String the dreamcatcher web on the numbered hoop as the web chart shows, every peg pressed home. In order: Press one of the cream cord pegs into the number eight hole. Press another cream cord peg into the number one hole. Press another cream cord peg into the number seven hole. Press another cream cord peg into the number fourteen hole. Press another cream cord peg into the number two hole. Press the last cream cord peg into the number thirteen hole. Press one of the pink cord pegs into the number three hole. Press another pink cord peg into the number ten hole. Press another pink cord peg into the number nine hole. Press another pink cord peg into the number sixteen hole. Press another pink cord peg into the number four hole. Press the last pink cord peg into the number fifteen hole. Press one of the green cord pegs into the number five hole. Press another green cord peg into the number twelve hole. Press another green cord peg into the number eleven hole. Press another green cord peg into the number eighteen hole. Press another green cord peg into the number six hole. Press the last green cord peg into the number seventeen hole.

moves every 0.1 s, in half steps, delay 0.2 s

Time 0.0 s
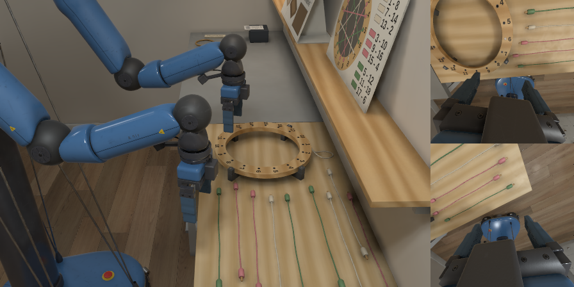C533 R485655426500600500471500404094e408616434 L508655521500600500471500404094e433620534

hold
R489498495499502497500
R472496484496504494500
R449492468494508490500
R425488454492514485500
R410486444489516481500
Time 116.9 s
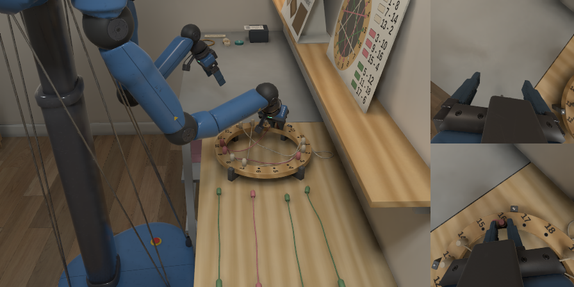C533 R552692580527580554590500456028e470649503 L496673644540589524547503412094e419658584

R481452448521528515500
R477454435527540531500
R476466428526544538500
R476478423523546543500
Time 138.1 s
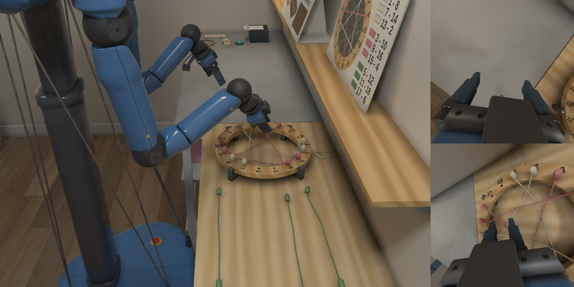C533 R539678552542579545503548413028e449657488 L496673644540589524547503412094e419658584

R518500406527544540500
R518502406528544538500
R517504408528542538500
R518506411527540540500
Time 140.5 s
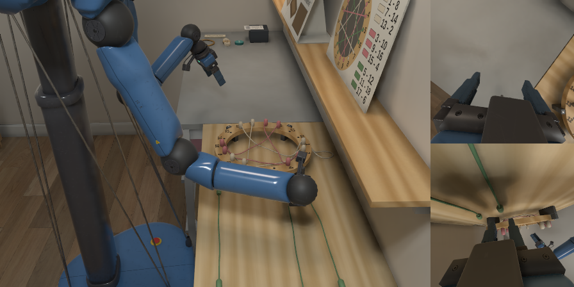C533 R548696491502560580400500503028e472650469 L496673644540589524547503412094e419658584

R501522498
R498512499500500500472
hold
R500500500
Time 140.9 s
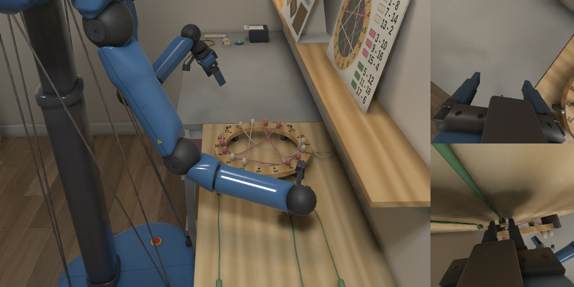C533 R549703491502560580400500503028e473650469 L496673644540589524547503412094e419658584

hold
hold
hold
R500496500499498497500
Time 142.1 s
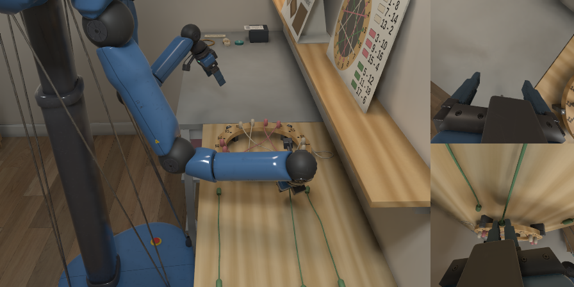C533 R548691491501577563408526470014e470652472 L496673644540589524547503412094e419658584

R489470526468458457500
R487478531467458459500
R486484538469458460500
R485490539469458460500
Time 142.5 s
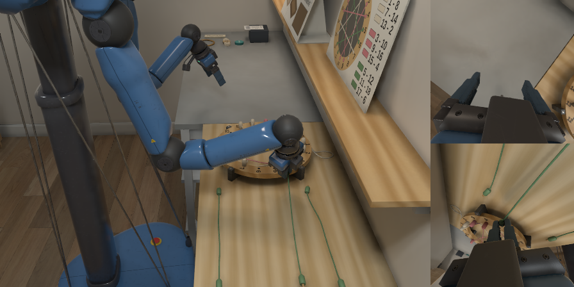C533 R545683496511590543435539435013e464654478 L496673644540589524547503412094e419658584

R487496540468456457500
R486498542468456457500
R486498542468458457500
R486498542468458457500
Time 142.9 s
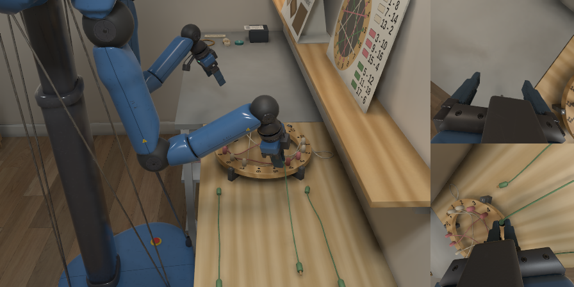C533 R543682505528592526473533410013e454657482 L496673644540589524547503412094e419658584

R488506537470458458500
R493516532470460461500
R497522519477470470500
R499522506487482482500
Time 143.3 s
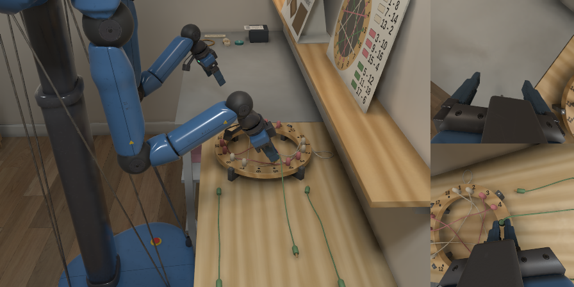C533 R540682514550585516511512401013e440658482 L496673644540589524547503412094e419658584

R500516500496492491500
R500510500
hold
R500500500500500500500
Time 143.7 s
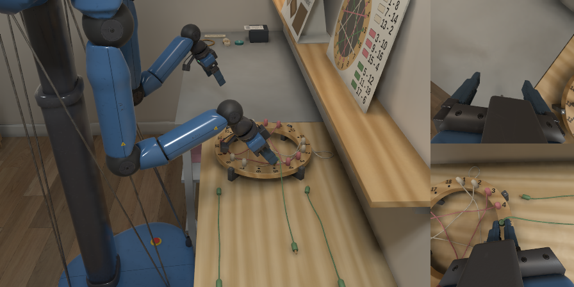C533 R540686515558580515524500403013e433658479 L496673644540589524547503412094e419658584

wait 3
R498504499
R498508499
R498510499
R500510500
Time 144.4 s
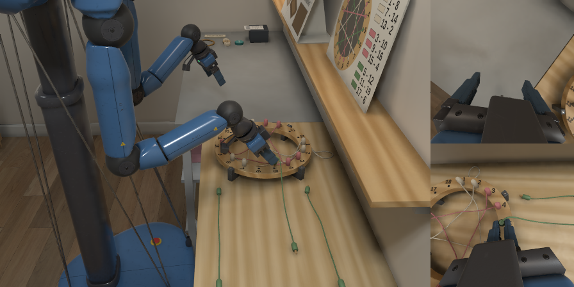C533 R540687515559580515524500403013e433658479 L496673644540589524547503412094e419658584

R500512500
R498514499
R498516499
R498518499
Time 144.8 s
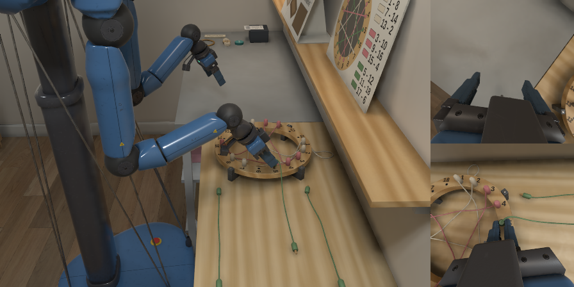C533 R540689515559580515524500403013e432658479 L496673644540588524547503412094e419658584

R498520499
R498522499498500504500
R498518499
hold
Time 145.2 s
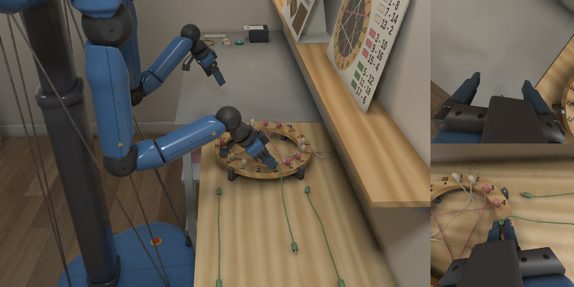C533 R540691515560579515524500403013e431658479 L496673644540588524547503412094e419658584

R498510499
R498504499
hold
R498502499
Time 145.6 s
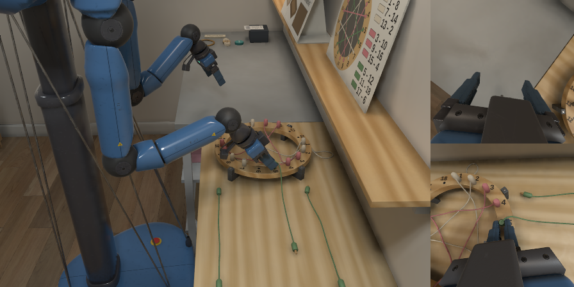C533 R540691516560579515524500403013e431658479 L496673644540588524547503412094e419658584

hold
hold
hold
R498502499499500502510
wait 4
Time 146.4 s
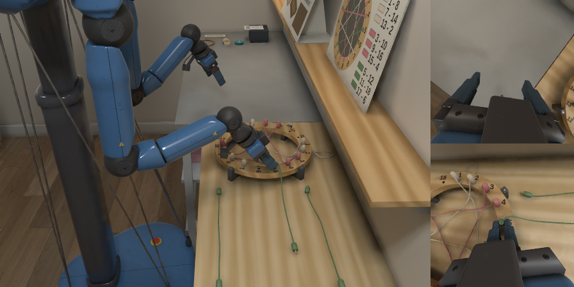C533 R540691516559580514524500403013e432658479 L496673644540589524547503412094e419658584

hold
R495490497500500500505
R483476494
R475466479490492506500
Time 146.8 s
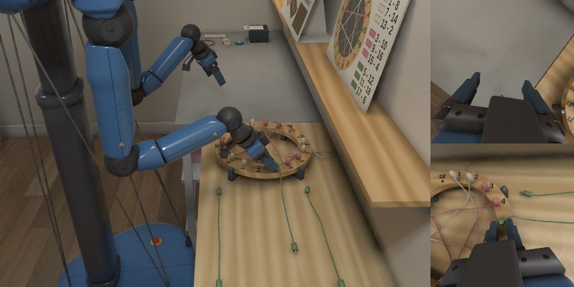C533 R540692515558580514524500403023e432658479 L496673644540589524547503412094e419658584

R475462456473480518500
R486470435462470526500
R501488422458466530500
R513500415454466533500
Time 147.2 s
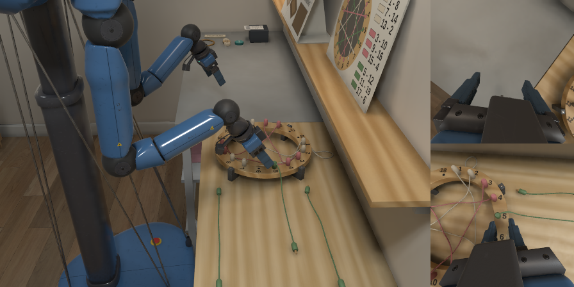C533 R535685510553584511531493405028e432658479 L496673644540588524547503412094e419658584

R517502412454466533500
R515502411455466531500
R514500409455466531500
R516498410454466533500
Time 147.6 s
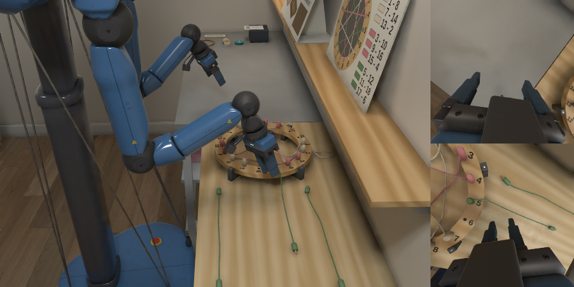C533 R536684493531595493557475422028e445658483 L496673644540589524547503412094e419658584

R518498411454466533500
R519500409454464530500
R519500409454464530500
R518502411454466530500
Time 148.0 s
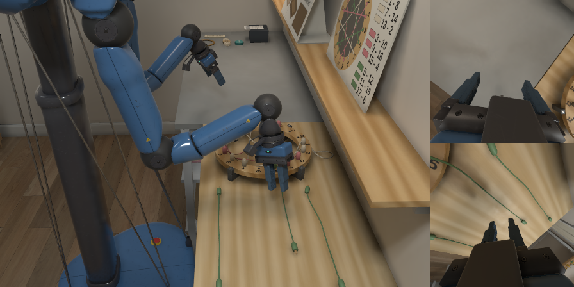C533 R539684473512594467581471449028e457656483 L496673644540588524547503412094e419658584

R520506411455466531500
R521514414455464531500
R519526422454464530500
R516534441461470525500
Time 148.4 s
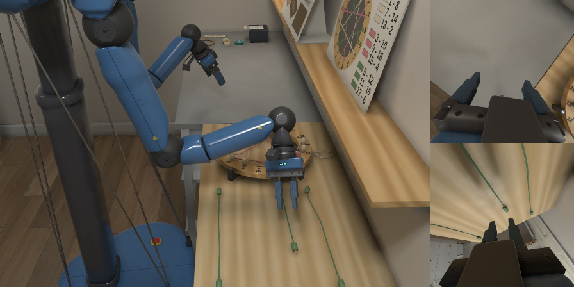C533 R542685456504582443595479477028e463654483 L496673644540589524547503412094e419658584

R509534469474480516500
R504524488487490509500
R501512498
hold
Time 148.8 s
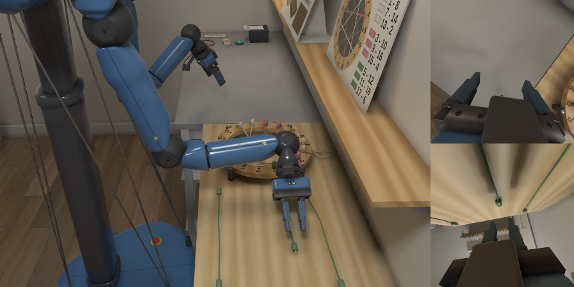C533 R546691441504563423600498503028e463654482 L496673644540589524547503412094e419658584

hold
hold
hold
R500520500500502500500
R500540500500506500500
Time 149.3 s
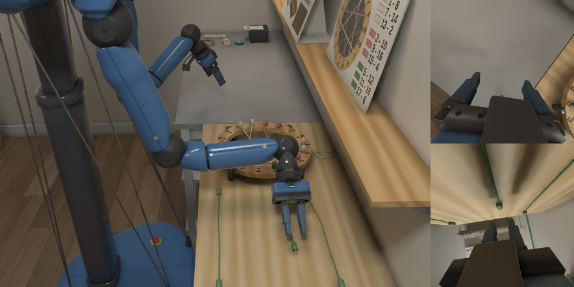C533 R546693441505560421600500506028e463654483 L496673644540589524547503412094e419658584

R502542501
R502534501
R499522502
R500512500500500500472
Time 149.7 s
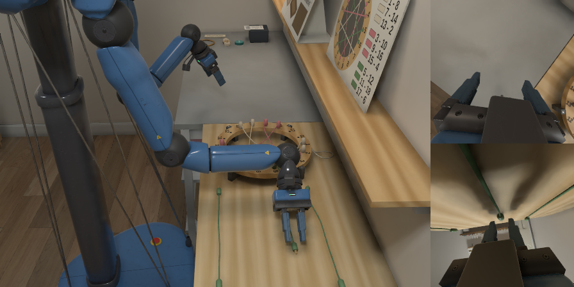C533 R546700441503560420600500504028e466654483 L496673644540589524547503412094e419658584

hold
R498500499
hold
hold
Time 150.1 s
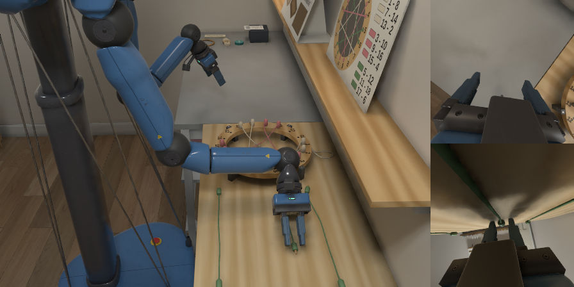C533 R546703441503560420600500503027e466653483 L496673644540589524547503412094e419658584

R500500500
R499496502501500498500
R499480506504502487500
R496460512513502475500
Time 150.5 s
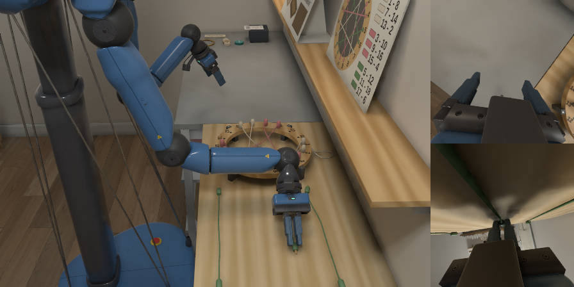C533 R546703441502560420600500503013e466653483 L496673644540589524547503412094e419658584

R493446514529504465500
R493440514541508458500
R493436514548508457500
R493432514552504459500
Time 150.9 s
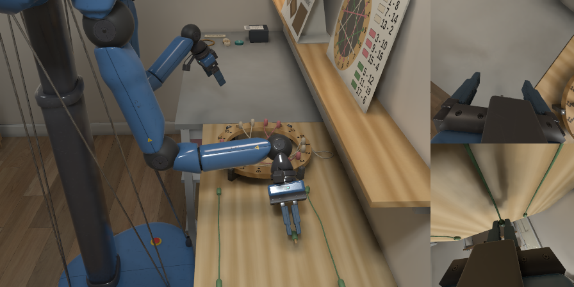C533 R545694444515570430598479499013e458656482 L496673644540589524547503412094e419658584

R493430514553502462500
R492428516555498462500
R493426519555496465500
R492422521557492466500
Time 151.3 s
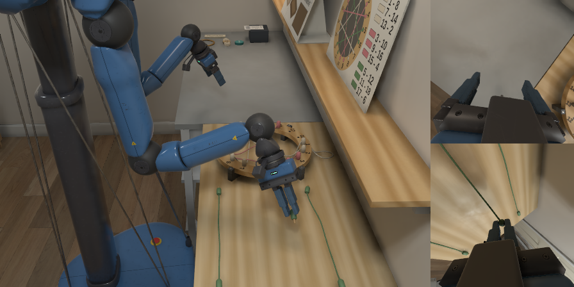C533 R544679447538584460586453482013e448658480 L496673644540589524547503412094e419658584

R491420522558488469500
R489418526558486469500
R487416534557482470500
R481416542556476472500
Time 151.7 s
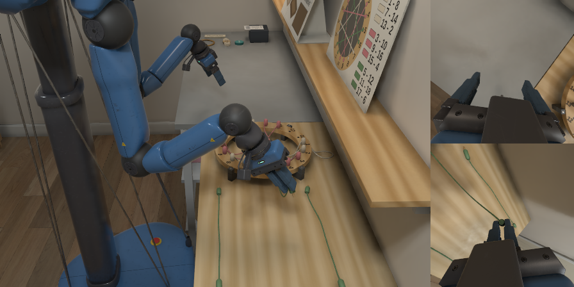C533 R541661452561579500574443465013e444658478 L496673644540589524547503412094e419658584

R473422554556472477500
R467430566556468481500
R459436578551462483500
R453442586547460483500
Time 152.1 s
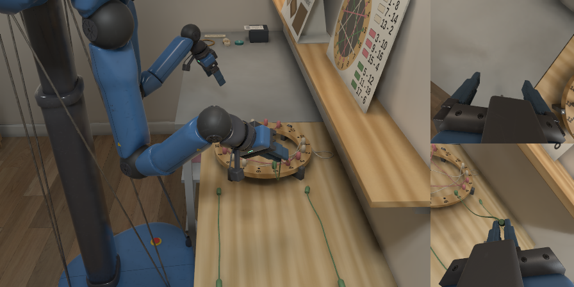C533 R536644462571557541570446454013e443658476 L496673644540589524547503412094e419658584

R446448598532460480500
R441454609519460476500
R441464618511460474500
R445474623509460473500
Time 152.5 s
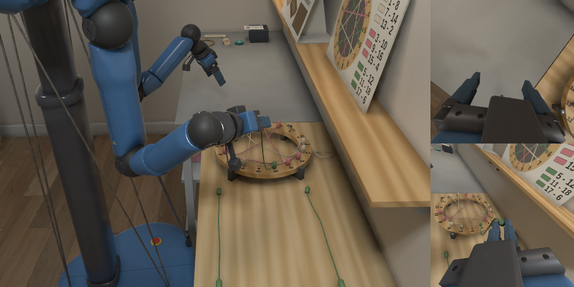C533 R526631482561531573575447460013e439658479 L496673644540589525547503412094e419658584

R454486627505460476500
R463498627501462480500
R471510629494464486500
R479522628487466494500
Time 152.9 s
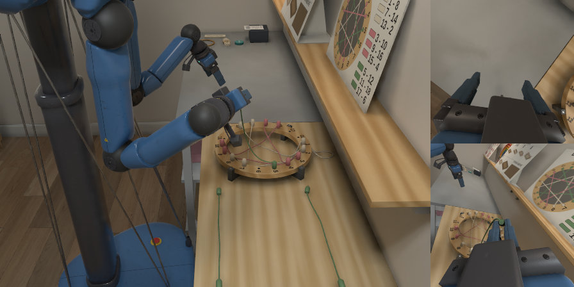C533 R515626509542518589572434479013e430658484 L496673644540589524547503412094e419658584

R486540623479468503500
R490560614470474510500
R494582602464482518500
R496600589458488526500
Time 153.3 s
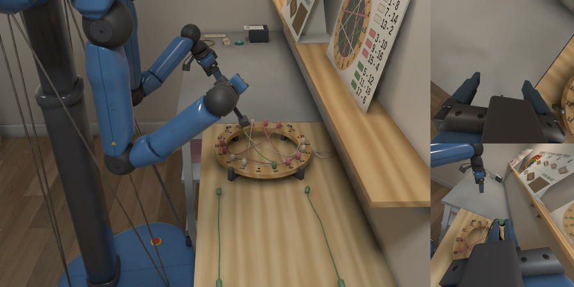C533 R512630533522525594572431501013e431658481 L496673644540588525547503412094e419658584

R496610579454494530500
R497614572453498532500
R496616570454500535500
R495616564455502536500
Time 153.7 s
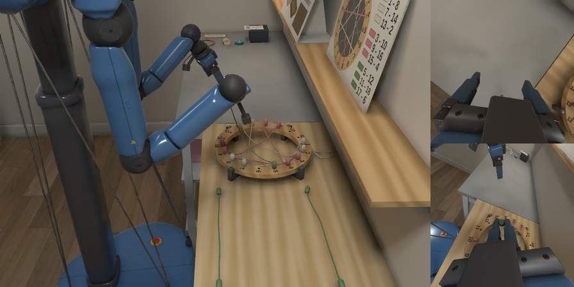C533 R511653555503557582583453529013e441658482 L496673644540589525547503412094e419658584

R494612557461500534500
R492604547466498532500
R492576530477498524500
R494546513486498515500
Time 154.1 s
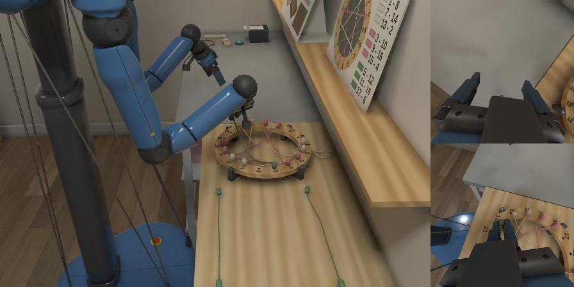C533 R510674567487575565591483538013e453656490 L496673644540589525547503412094e419658584

R496524503
R499510502
R500504500500500500500
hold
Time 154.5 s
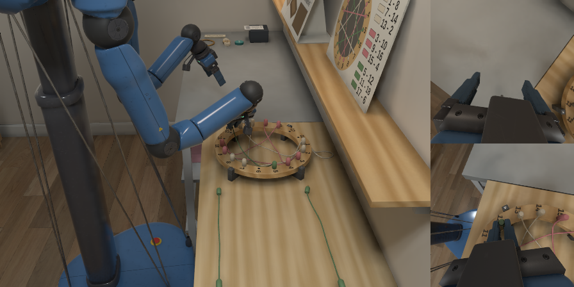C533 R509686572476580555591499540013e458655495 L496673644540589524547503412094e419658584

hold
hold
hold
R497506501
R496510503
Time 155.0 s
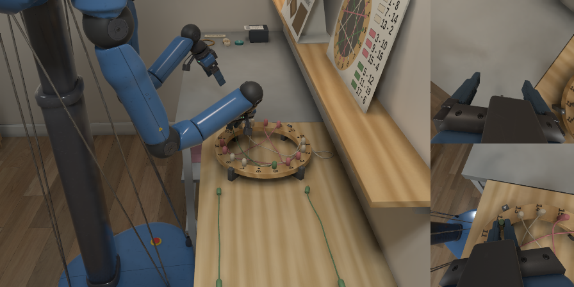C533 R509687572476580555591499540013e458655495 L496673644540589524547503412094e419658584

R497512501
R498512499
R500512500
R498514499
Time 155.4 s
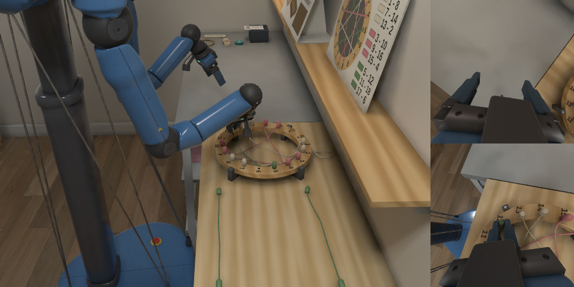C533 R509689572476580555591499540013e457655495 L496673644540589524547503412094e419658584

R499516497
R499518497
R498522499
R498520499
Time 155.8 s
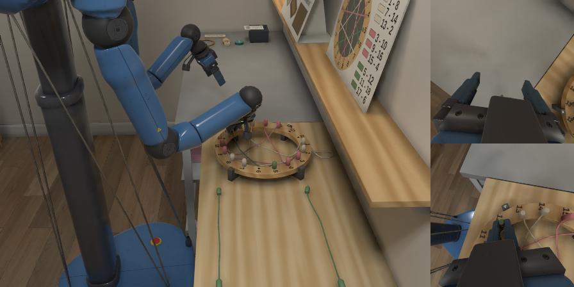C533 R509690572476579556591499540013e457655495 L496673644540588524547503412094e419658584

hold
R496516498
R498510499
R498504499
hold
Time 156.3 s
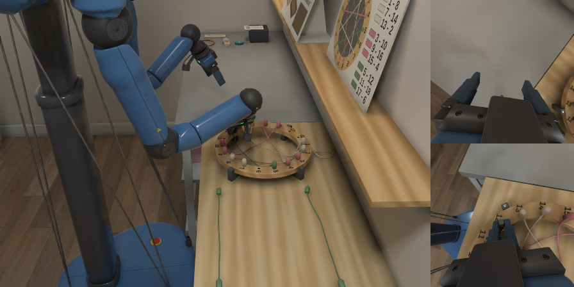C533 R509692572476579557592499540013e457655494 L496673644540588524547503412094e419658584

R498504499497500501500
hold
hold
hold
R500500500500500500500
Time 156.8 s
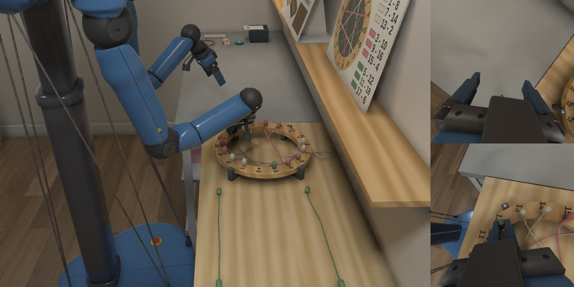C533 R509692572476579556592499540013e457655495 L496673644540588524547503412094e419658584

hold
hold
hold
R500500500500500500510
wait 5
R502494496501502498505
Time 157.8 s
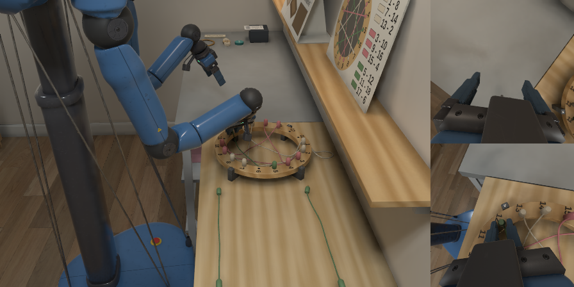C533 R509692572476579556592499540021e457655495 L496673644540589524547503412094e419658584

R508478484503506495500
R513464470504516497500
R509458460502536510500
R504458451497552523500
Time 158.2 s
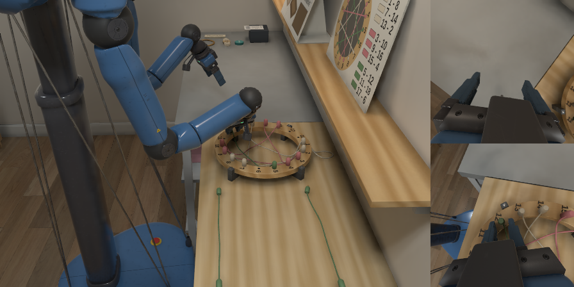C533 R510690570479579557592497538028e456655493 L496673644540589524547503412094e419658584

R498466445495558533500
R493476443496558536500
R490484444495556538500
R488490443496556540500
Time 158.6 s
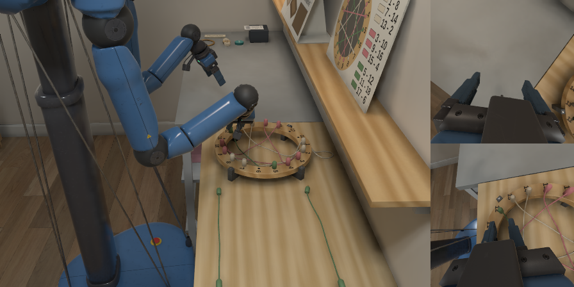C533 R511682562487578562599508510028e449657488 L496673644540589524547503412094e419658584

R488494443496556540500
R489496445496554540500
R489496445496554538500
R489498445496554540500
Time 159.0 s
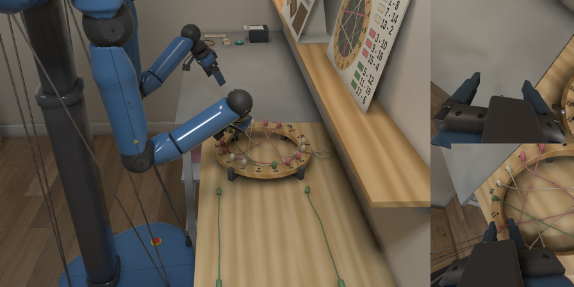C533 R508678547493577564584539463028e441658483 L496673644540589524547503412094e419658584

R488500447496554540500
R488500447496554538500
R490500448498556539500
R490502448497556541500
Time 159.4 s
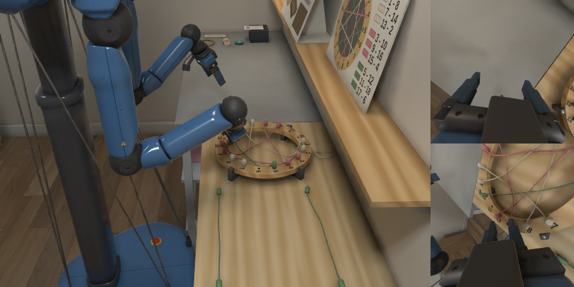C533 R505678535496576564547558434028e434658480 L496673644540589524547503412094e419658584

R489504450498554539500
R490506453500554540500
R490506453502554541500
R490508453502554541500
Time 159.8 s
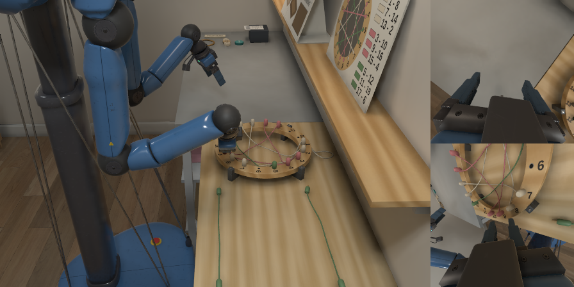C533 R503678525500576564503564424028e427658480 L496673644540589524547503412094e419658584

R492510453502554541500
R491514455502552541500
R492518458504552542500
R491522460504552545500
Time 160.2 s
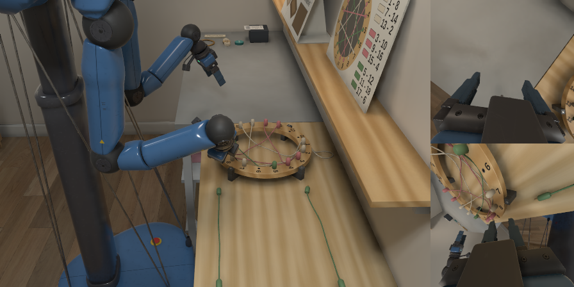C533 R501679515504576565453559434028e422657482 L496673644540589524547503412094e419658584

R489526463504550545500
R492530467506548546500
R492534471507546548500
R494534477506540546500
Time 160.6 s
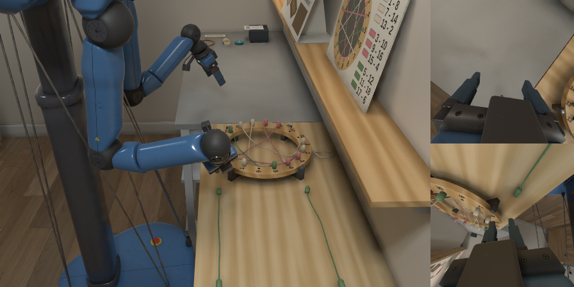C533 R498684504505574567412535467028e420657485 L496673644540589524547503412094e419658584

R496532487504526536500
R498524495504514524500
R498512499501506512500
hold
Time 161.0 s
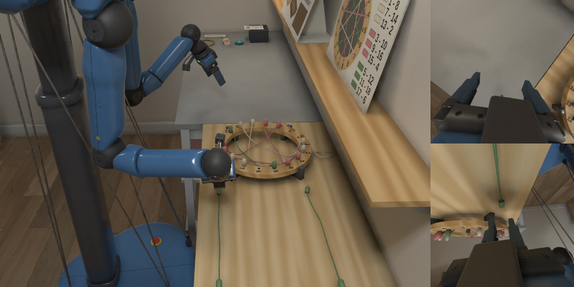C533 R497692500501571570400505496028e422657486 L496673644540589524547503412094e419658584

hold
hold
hold
R500520500
R498540499500502500500
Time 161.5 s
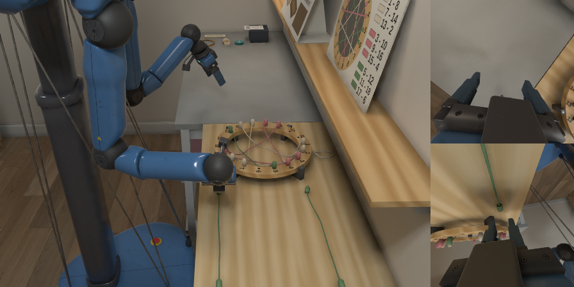C533 R497693499499571571400500499028e423657486 L496673644540589524547503412094e419658584

R498542499
R500534500
R500522500
R500512500500502500472
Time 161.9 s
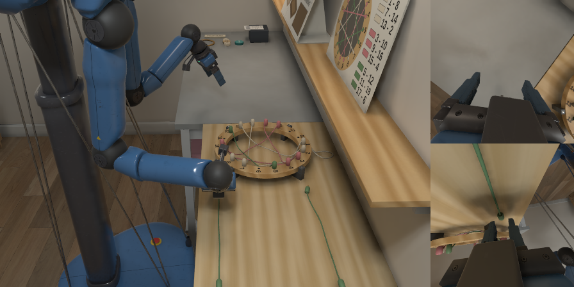C533 R497700499500571571400500500028e422657486 L496673644540589524547503412094e419658584

hold
hold
hold
hold
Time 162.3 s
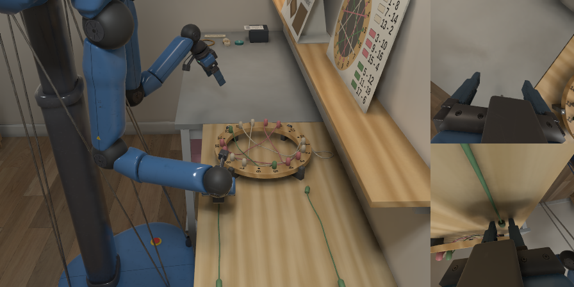C533 R497703499500570571400500500028e422657487 L496673644540589524547503412094e419658584

hold
R500496500499498497500
R500480500498494495500
R499462502496488489500
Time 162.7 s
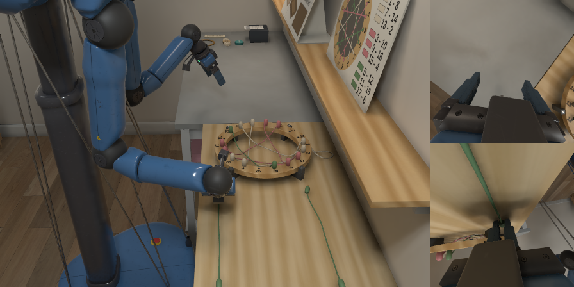C533 R497703499500571571400500500013e422657487 L496673644540589524547503412094e419658584

R500448509493474474500
R500440518488462461500
R500440527487456455500
R503446535487454453500
